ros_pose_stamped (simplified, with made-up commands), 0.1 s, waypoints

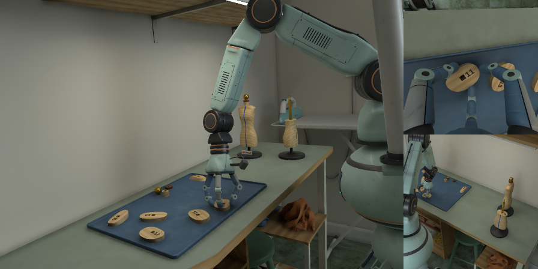R 377 250 28, -12 26 -96, 59 80 14, 49, tips 0 -34 147, 24 13 145, -30 20 147. Base. Camera -128 1005 419, 58 -79 -19, -81 -58 -9
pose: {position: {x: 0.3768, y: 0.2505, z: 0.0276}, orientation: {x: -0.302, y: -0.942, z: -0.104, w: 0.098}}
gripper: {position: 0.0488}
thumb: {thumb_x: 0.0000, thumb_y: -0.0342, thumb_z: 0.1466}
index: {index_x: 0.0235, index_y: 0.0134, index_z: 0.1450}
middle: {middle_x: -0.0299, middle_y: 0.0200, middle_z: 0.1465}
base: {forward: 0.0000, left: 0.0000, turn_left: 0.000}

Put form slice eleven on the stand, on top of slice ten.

pose: {position: {x: 0.3768, y: 0.2505, z: 0.0316}, orientation: {x: -0.302, y: -0.942, z: -0.104, w: 0.098}}
gripper: {position: 0.0341}
thumb: {thumb_x: 0.0000, thumb_y: -0.0272, thumb_z: 0.1448}
index: {index_x: 0.0231, index_y: 0.0130, index_z: 0.1448}
middle: {middle_x: -0.0237, middle_y: 0.0117, middle_z: 0.1446}
base: {forward: 0.0001, left: -0.0004, turn_left: 0.000}
